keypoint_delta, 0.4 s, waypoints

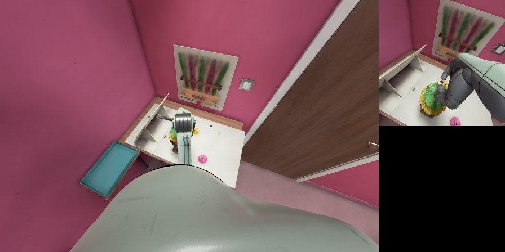R -75 596 434, -32 94 11, 32 0 95, 7, tips 23 37 129, 25 71 131, 8 54 77, -14 51 69. Base. Head -14 55. Camera 972, 0 82 57, 100 0 0

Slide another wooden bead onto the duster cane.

R502527502500499505495499493t500503499i501497499m500499504r500498504 B500500500 E500500
